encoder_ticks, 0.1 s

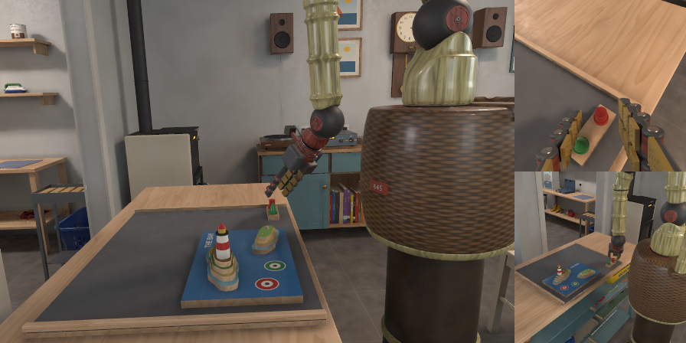R joints 17 8 77 98 -126 44 4, 346 -261 90, 18 -65 -74, -96 -28 0, 46. Torso joints 412. Base. Camera 789 678 368, -37 -91 -21, -92 38 -3
2245,2140,2928,3164,610,2553,2096,46,412,0,0,2048

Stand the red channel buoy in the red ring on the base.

2262,2161,2935,3136,593,2554,2095,40,412,0,0,2048
